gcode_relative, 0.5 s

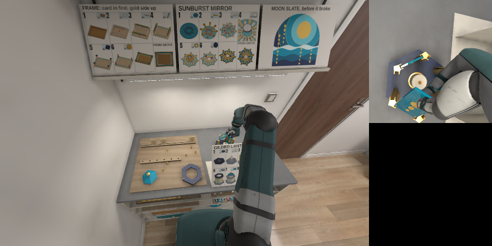R 665 -151 1000, 32 52 -79, -37 -70 -61, 0, tips 16 39 124, 16 54 125, 6 45 66. Base. Camera 23 173 1706, 74 1 -68, 1 -100 0

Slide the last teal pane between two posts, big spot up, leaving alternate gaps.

G91 G1 X11.6 Y30.8 Z6.0 A0.0 B0.0 C0.0 S0.4
